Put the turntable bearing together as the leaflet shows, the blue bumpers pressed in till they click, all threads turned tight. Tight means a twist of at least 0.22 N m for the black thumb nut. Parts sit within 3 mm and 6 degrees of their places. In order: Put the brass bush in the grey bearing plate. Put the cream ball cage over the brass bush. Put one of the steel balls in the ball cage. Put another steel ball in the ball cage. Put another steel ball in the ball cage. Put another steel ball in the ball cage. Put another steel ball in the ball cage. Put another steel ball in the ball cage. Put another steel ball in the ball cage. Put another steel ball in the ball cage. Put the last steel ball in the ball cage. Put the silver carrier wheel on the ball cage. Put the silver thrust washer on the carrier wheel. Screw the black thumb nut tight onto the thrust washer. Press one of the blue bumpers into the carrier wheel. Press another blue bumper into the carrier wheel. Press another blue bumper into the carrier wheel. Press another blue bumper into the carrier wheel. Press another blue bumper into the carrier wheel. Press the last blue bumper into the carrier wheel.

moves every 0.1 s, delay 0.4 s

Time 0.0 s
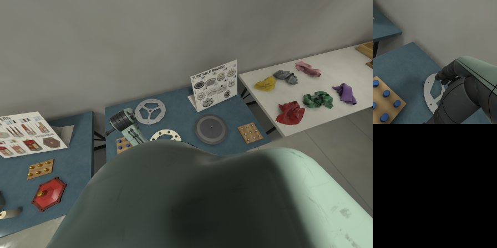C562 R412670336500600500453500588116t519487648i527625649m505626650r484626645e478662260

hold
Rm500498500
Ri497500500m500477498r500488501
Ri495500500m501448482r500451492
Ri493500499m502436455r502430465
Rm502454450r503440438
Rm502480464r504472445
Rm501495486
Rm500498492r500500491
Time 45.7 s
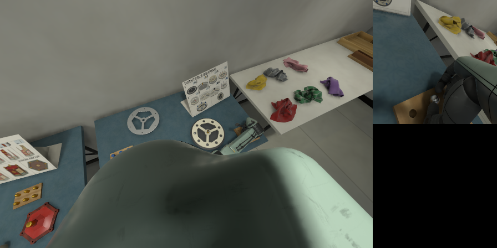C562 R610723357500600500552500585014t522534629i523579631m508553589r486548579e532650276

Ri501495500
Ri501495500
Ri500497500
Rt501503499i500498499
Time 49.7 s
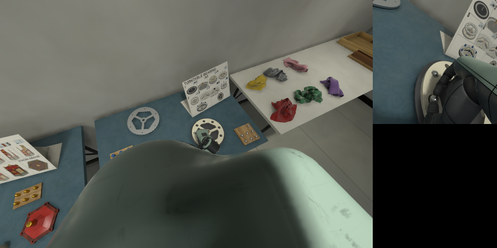C562 R521719330500600500484500599008t523536629i525571631m508554576r486551568e481663230

R543498506500509500500t500501500m500500507r500499507
R548502506500510500500m500501505
R549503506499510500500r500500502
R548503506499510500500r500500501
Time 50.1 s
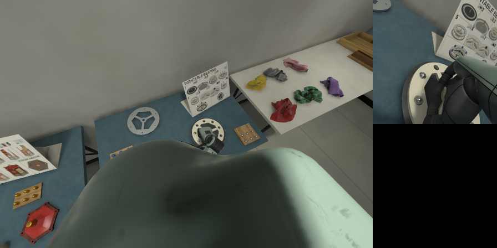C562 R528711331501600501490499599014t523532629i524578631m508552583r486549573e482663233

R548502506500511499500
R548502507500511499500
R547502507500510499500
R547502506500510499500
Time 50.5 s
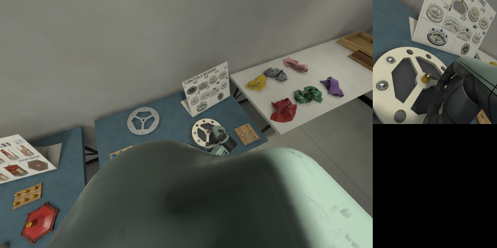C562 R549712333499600500504500600014t522533629i524579631m508553589r486548579e489664243

R548502506500510499500
R548502506500510499500
R547502507500510499500
R544502506500510499500
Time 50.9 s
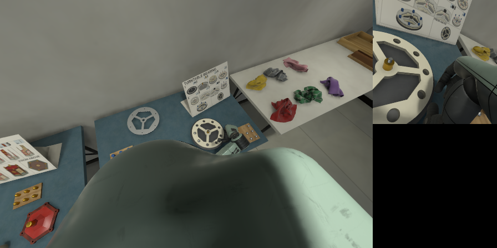C562 R570713336499600500520500598014t522533629i524579631m508553589r486548579e500664252

R539501505500509498500
R530501504500507498500
R521501503500505499500
R511501502
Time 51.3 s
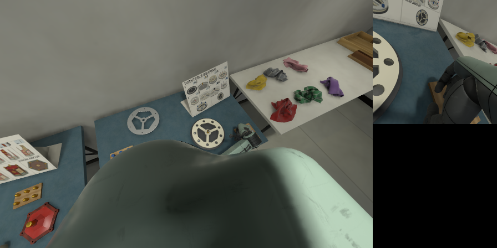C562 R591714339499600500535500594014t522533629i524579631m508553589r486548579e513661260

hold
hold
hold
hold
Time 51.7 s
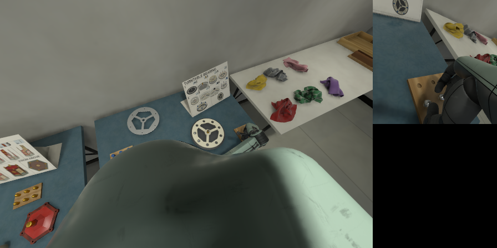C562 R604714341500600500544500590014t522533629i524579631m508553589r486548579e522657265

R500510500
R500519501
R500520500
R500516500
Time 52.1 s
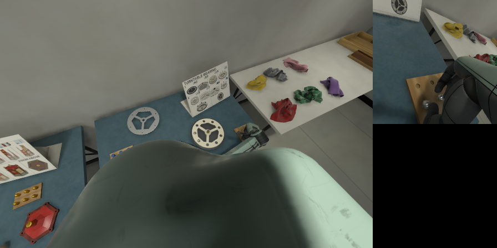C562 R604714341500600500544500590014t522533629i524579631m508553589r486548579e523657265

R500509500
hold
hold
Rt500502500i500498500
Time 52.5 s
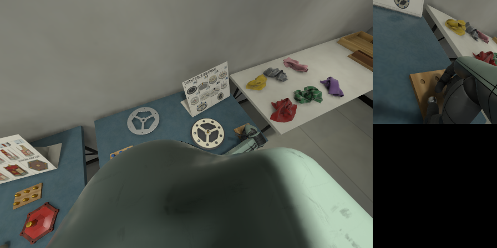C562 R604722341500600500544500590014t522533629i524579631m508553589r486548579e523657265

Rt500505500i500495500
Ri500495500
Rt500499500i501495500
Ri501495500
Ri501495500
